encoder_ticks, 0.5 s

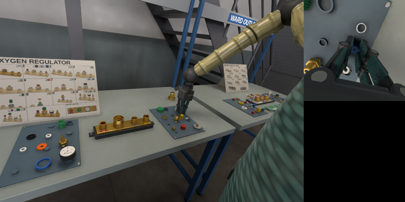R joints 137 46 10 115 -71 -41 49, 626 -412 911, 0 1 -100, -20 -98 -1, 16. Torso joints 701. Camera 181 255 1334, 66 -60 -45, -61 -78 14
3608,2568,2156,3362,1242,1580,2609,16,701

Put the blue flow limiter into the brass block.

3636,2550,2169,3377,1268,1561,2618,9,701
